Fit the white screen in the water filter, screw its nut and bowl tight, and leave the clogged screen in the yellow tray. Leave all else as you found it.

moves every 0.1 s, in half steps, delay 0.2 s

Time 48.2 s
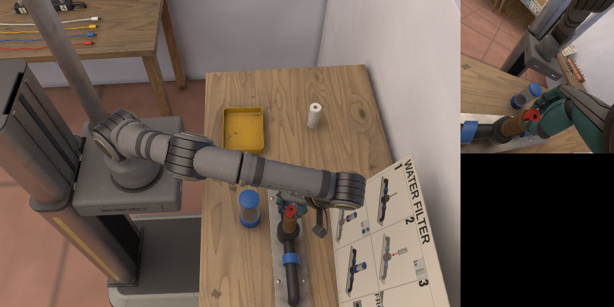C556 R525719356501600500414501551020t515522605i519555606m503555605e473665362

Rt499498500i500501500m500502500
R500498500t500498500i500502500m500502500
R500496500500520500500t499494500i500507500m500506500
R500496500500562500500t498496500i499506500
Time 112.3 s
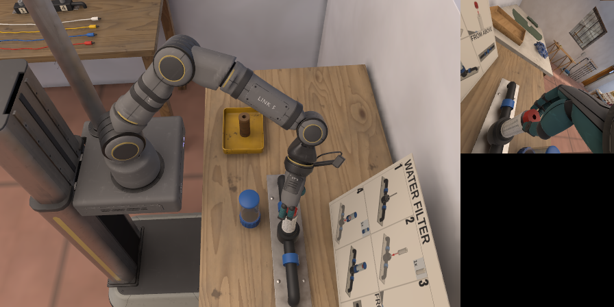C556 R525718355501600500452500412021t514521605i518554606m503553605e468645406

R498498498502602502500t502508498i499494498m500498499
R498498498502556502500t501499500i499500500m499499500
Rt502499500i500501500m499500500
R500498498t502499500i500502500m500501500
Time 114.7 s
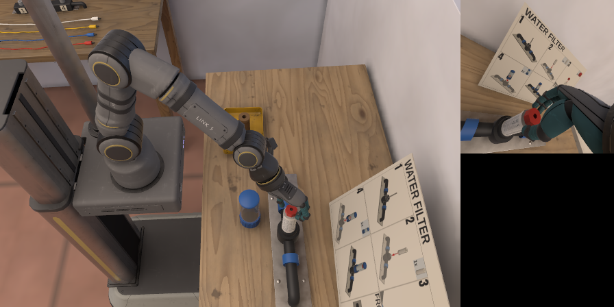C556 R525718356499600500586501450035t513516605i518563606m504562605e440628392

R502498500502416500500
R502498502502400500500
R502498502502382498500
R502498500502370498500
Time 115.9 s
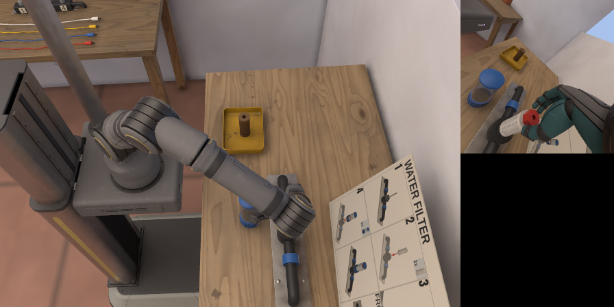C556 R525718356501600500514500599035t513516605i518563606m504562605e458646364

R500502500498388502500t500506500i500493500m500495501
R500500500499432504500m500495501
R500500500t500505500i500493500m500495500
Rt499500500i500493500m500494500
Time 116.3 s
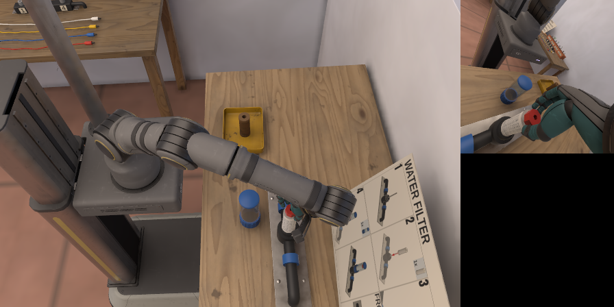C556 R524718356501600501440500580032t513517605i518561606m504561605e470659364

R500500500498500500500m500494499
R500500500t500502499i500497499m500499499
Rt501512497i499493497m500498498
Rt502520495i499488496m500496498
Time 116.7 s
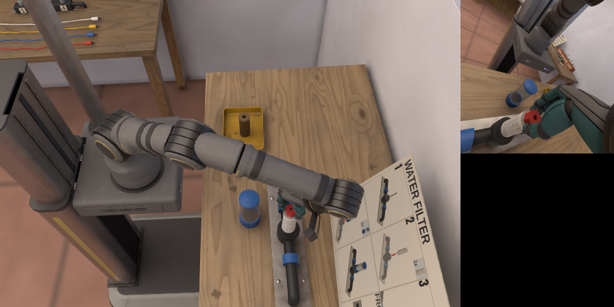C556 R524718356500600501430500572024t513519605i518555606m504556606e472661365

R500500500500528500500t502524492i499484494m500493497
R500500502500572500500t501522493
R500500502500612500500m500493497
R500498502500634500500
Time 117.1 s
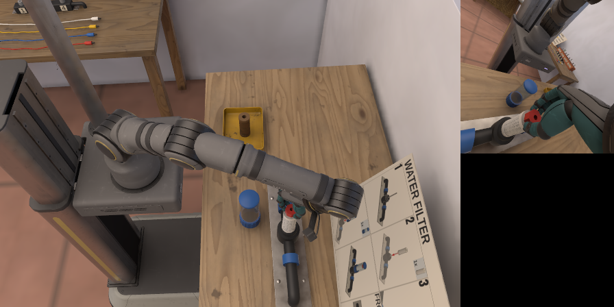C556 R524718355500600500433500574021t514522604i518554606m504555605e472660365

R502498502500640500500m500493498
R502498502502642500500
R504500499502642498500
R504500499500642498500
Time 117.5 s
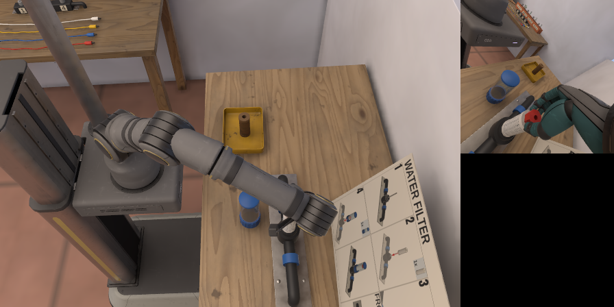C556 R524719356500600500486500599020t512522604i519553605m503555605e461649363

R504500499500640500500
R504500497500640500500
R503500495500634500500t503522493
R501500496498626500500
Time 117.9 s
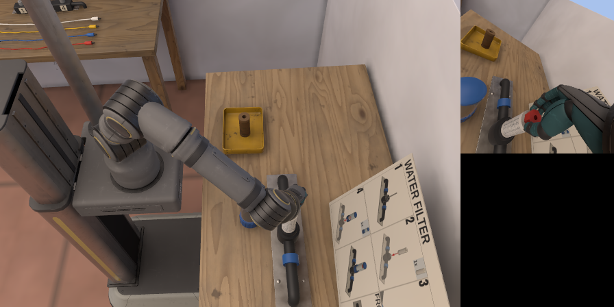C556 R524719356500600500572500570020t512522604i519553605m503555605e448636371

R501500494498616500500
R501500494498598498500
R501500494500580498500
R499500496500568498500
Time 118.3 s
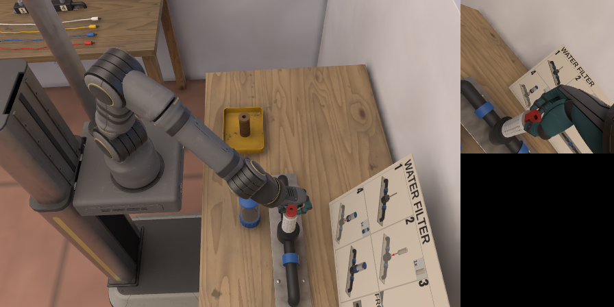C556 R525719356499600500600501501020t512523604i519554605m503556605e440630383

R499500496500564500500
R499500496498568500500
R499500496498574502500
R499500494496580503500
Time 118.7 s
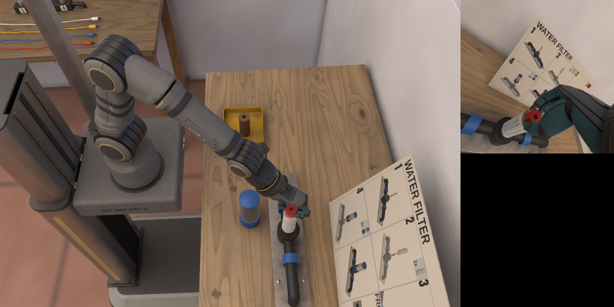C556 R525719356500600501591500458020t513523604i519554606m503556605e440628390

R499500494496590503500t504520493i498483494m501491497e542514555
R498498492496608503500
R498498492496626503500
R499498494496636503500
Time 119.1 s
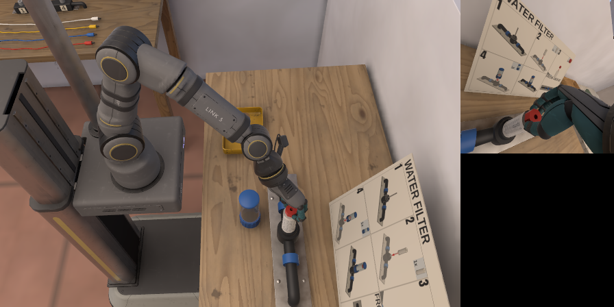C556 R525719356500600502563501422020t513523604i519554606m503556605e444630397

R497498496496640503500
R497498496498640500500
R496498499498642500500t500522492i498485494m500494497
R496500499500640502500
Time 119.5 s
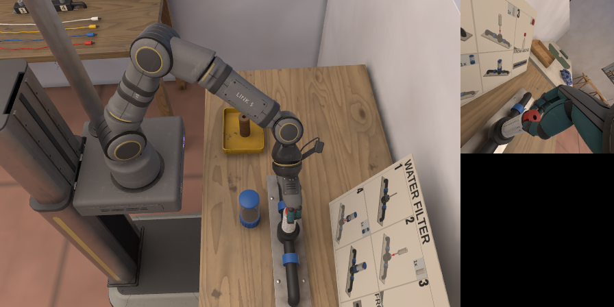C556 R525719355500600501502501400020t515522605i519553605m504554605e458637407

R496500499500640502500
R496500501500640502500
R496498501500622502500t501514497i499491498m500496499
R498498500502580502500t501502500i500499500m500499500
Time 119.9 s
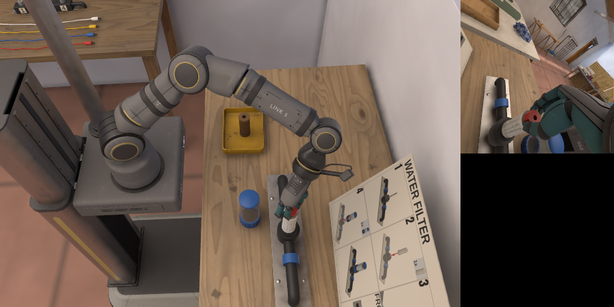C556 R525719355501600500421501439020t514521604i518553605m504554605e474652405

Rt501499500i500501500m500501500
Rt501499500i500501500m500501500
R500498500500500500500t500499500i500502500m500502500
R500496500500498500500t500498500i500502500m500503500
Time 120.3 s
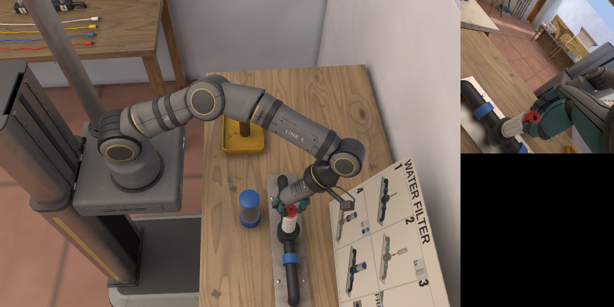C556 R524719355500600500401500490023t514520605i518554606m504555605e481661396

R500496500500480500500t500495500i500508500m500506500
R500496500500440500500t499496500
R502498500500398500500t499498500
R502498500500370500500t499500500
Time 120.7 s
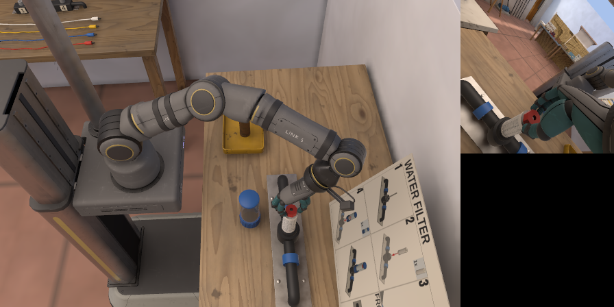C556 R524718355500600500401500490027t514518605i518556606m504558605e481661396

R500498500500360500500t499501500
R500498500498356500500
R500498500498356500500
R502500502498358500500
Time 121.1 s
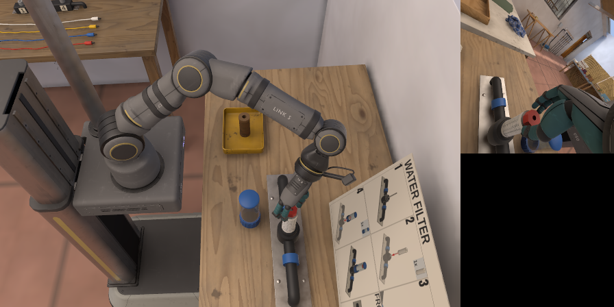C556 R525718355500600501421501438035t513515605i518563606m504562605e473650406

R502500502500358500500
R501500504500358500500
R501500504500364500500
R499500504500384498500
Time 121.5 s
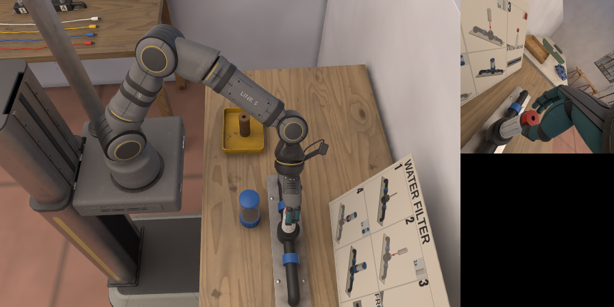C556 R525718355500600500503500400035t513516605i518563606m504562605e456636407

R500500502502402498500
R500500500502414498500
R500498498500422500500
R500496498500428498500
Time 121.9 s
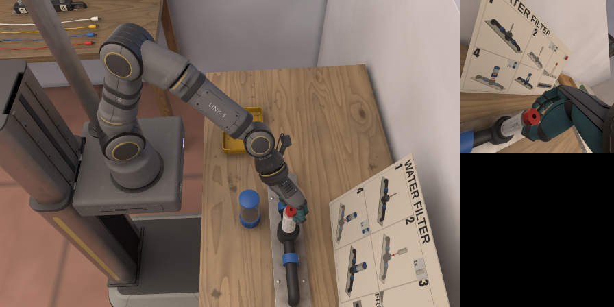C556 R525718356499600500563500422035t513516605i518563606m504562605e444629398

R500498498500432500500
R502498498500434498500
R502498500500426500500
R502498500502410498500
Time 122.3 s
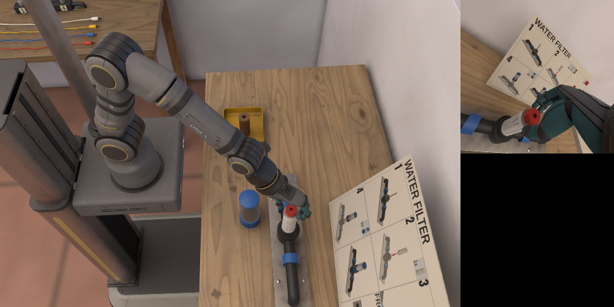C556 R524719356499600500593501463035t513516605i518563606m504562605e440628390

R502496500502392498500
R502498500502376498500
R502498500502366500500
R500500500502360500500
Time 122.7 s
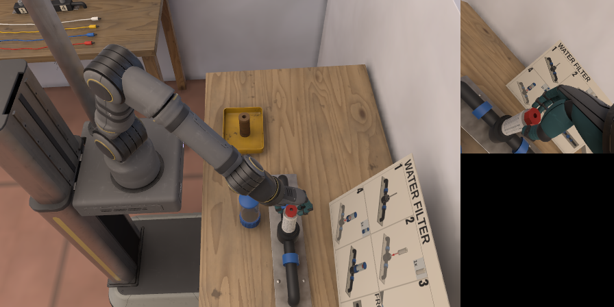C556 R524718356499600500599501510035t513516605i518563606m504562605e441630382

R498502498502358502500
R497502496500358502500
R497504496500358502500
R497504496500358502500
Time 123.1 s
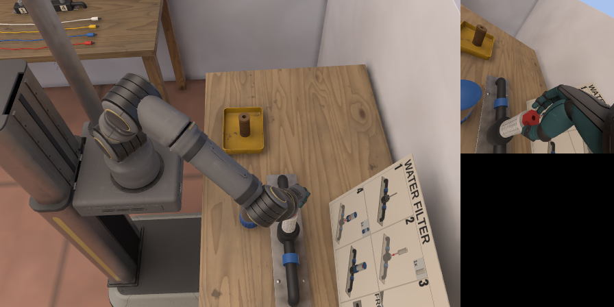C556 R525718356501600500562500578035t513516605i518563606m504562605e450637370

R497504496498358502500
R497504496498360502500
R500504498498370502500t500504500i499494500m500497500
R500502498498410502500t500506500i499493500m500495500
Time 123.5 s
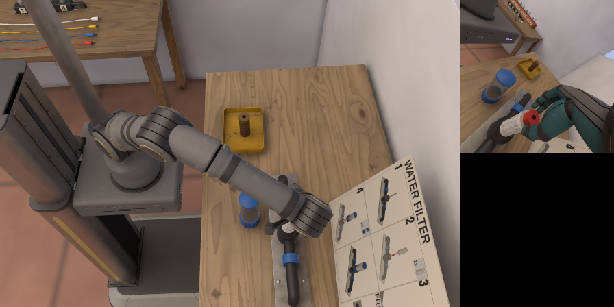C556 R524718356501600501484500599035t513516605i518563606m504562605e463651363

Rt500506500i500492499m500495500
Rt500505500i500492499m500495500
Rt500500499i500497500m500495500
Ri500499500m500495500
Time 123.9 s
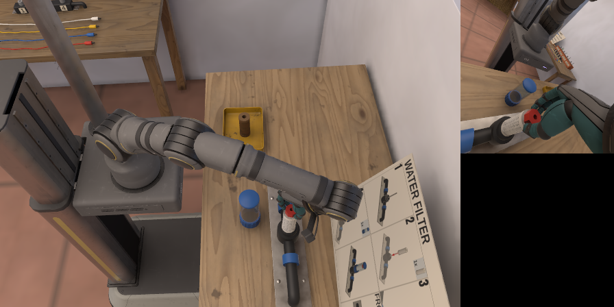C556 R524719355501600501432500573025t513520605i518557606m504558605e472660365

Rt501508498i500495498m500499499
Rt501517496i499490497m500497498
R500500500498510500500t501518496i499489497m500496498
R500500500500550500500t501516496i499490497m500495498
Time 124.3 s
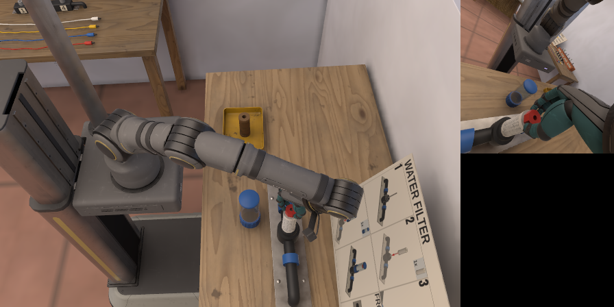C556 R524719356500600500431500572022t513521604i518555605m504556606e472660365

R500500502500594500500i499489497
R500500502500626500500t502516495
R500500502500638500500i499489496
R502500502500640500500t502519495i500487496m500494498
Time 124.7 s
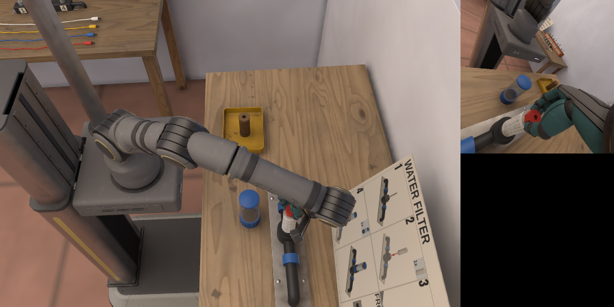C556 R524719356500600500457500591021t512522604i518554606m504556605e469657364

R502500502502642500500t502520494i500486495m500493498
R502500500502640498500t502521493m500493497
R502500500500642498500
R504500497500640500500
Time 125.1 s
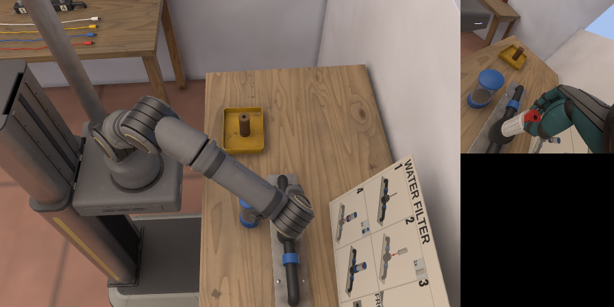C556 R524719356500600500537500593020t513522604i519554605m503555605e456644365

R504500497500640500500
R501500496500634500500
R501500496498628500500
R501500496498608500500
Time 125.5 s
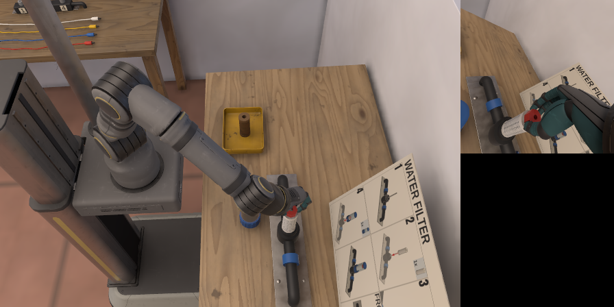C556 R525719356499600500590500545020t513523604i519554605m503556605e445633376

R501500496498588498500
R501500496500572498500i498485494m501492497
R501500496500566498500
R501500496500568500500
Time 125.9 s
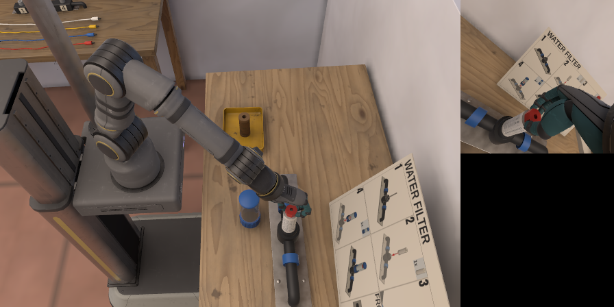C556 R525719356499600500597501474020t513523604i519555605m503556605e440629387

R501500496498574500500
R501500496498580500500
R501500494496588501500e540516563
R499500494496604503500
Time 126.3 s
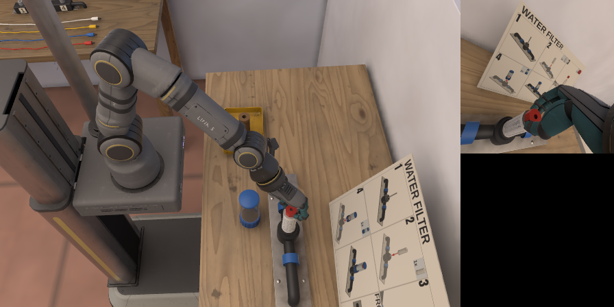C556 R525719356500600502578501438020t513523604i519555605m504556605e441629394

R499498494496622503500
R499498494496636503500
R497498495496640503500
R497498495498642502500
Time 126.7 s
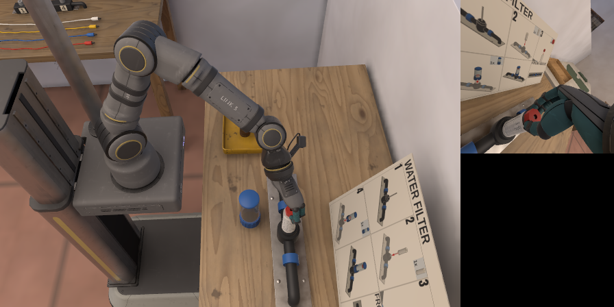C556 R525719356501600502527501404020t514523604i519554605m504556605e450632404

R497498495498640502500
R495498497500640502500
R496498499500640502500
R496500499500640502500
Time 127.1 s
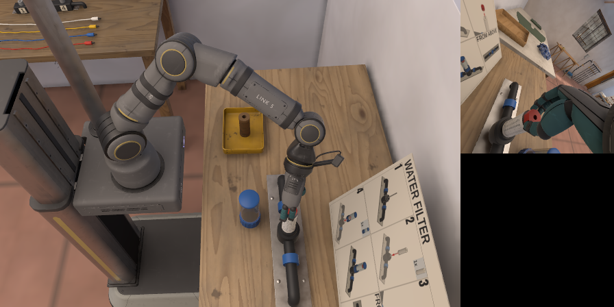C556 R525719355501600500447501415020t514522604i519554605m504555605e466645410

R496500499500630502500t500515496i499490497m500495499
R496498501500590502500t500504499i500497499m500499499
Rt500499500i500501500m500501500
R498498500502512502500t501499500i500502500m500501500
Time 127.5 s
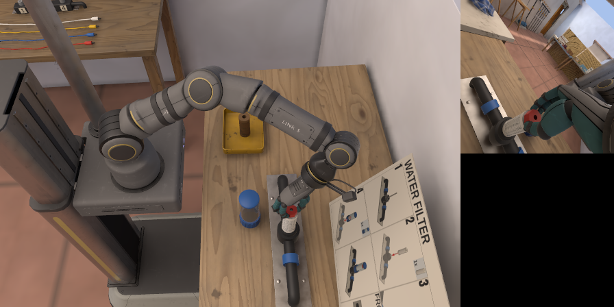C556 R525719355501600499405501470020t513522604i519554605m504555605e480659401

Rt501499500i500502500m500502500
R500498500t501499500i500502500m500503500
R500496498500488500500t500496500i500506500m500505500
R500496498500448500500t500496500i499506500
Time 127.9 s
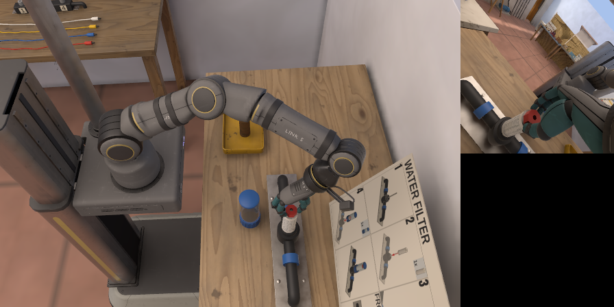C556 R524719355500600500401500489025t513519605i519556605m504557605e481662397

R500498498500406500500
R502498502500374500500t500499500
R502498502498362500500
R502498502498358500500m499501500
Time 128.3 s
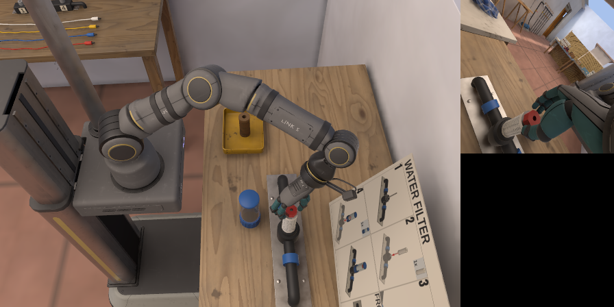C556 R525719355501600500409501458034t513516605i518562605m504562605e479658401

R500498500498358500500
R500500502498358502500
R500500502498358500500
R501500504500358500500
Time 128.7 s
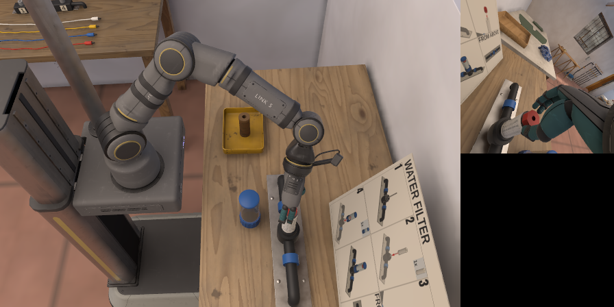C556 R525718355501600500459501409035t513516605i518562605m503562605e466644410

R501500504500362500500
R501500504500378500500
R500500502500396500500
R500500502500410500500
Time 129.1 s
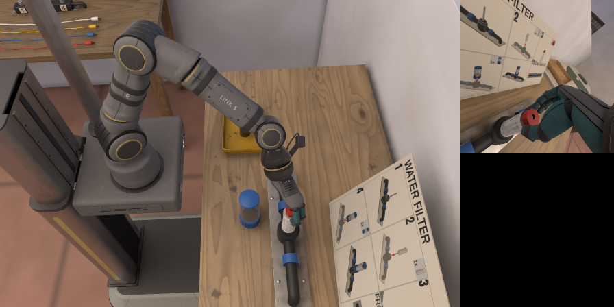C556 R525719356499600500547501412035t513516605i518562605m503563605e450632404

R500498498500420498500
R500498498500426498500
R499496496500432498500
R502496498500432500500
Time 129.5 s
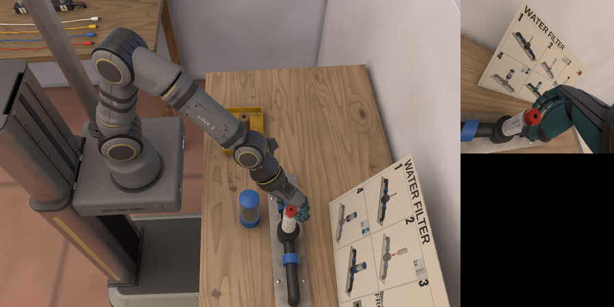C556 R525719356499600500585501448035t513516605i518562605m503563605e442629394

R502496500502424500500
R502498502502408500500
R504498499504394497500
R504498499504380497500
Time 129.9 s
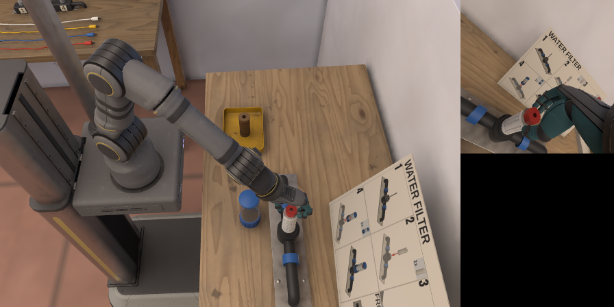C556 R524719356498600499599502487035t513516605i518562605m503563605e440629387

R502498500504368497500
R500498500502362500500
R498500498500360500500
R497502496500360502500
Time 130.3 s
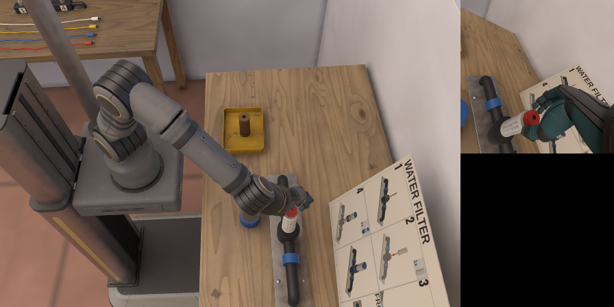C556 R525718356500600500589500545035t513516605i518562605m503563605e445633377

R497504496500360502500
R497504496500360502500
R498504498500360502500
R500504498498360502500
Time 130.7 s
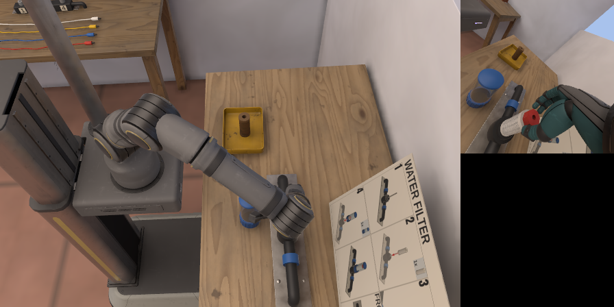C556 R525718356501600500527500596035t513516605i518562605m503563605e457643366

R500502498498370502500t499504500i500498500m500497500
R500502498498412502500t499505500i500496500m500496500
Rt500505500m500496500
R500500500498486502500t500505500i500496500m500496500
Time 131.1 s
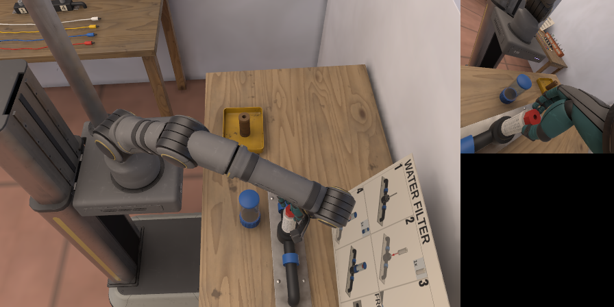C556 R524719356501600500449500586034t513516605i518562605m503562605e469657364

R500500500t500502500i500496500m500496500
Rt500499500i500496500m500496500
Rt500502499i499500500m501500500
Rt501512497i500496499m501498499
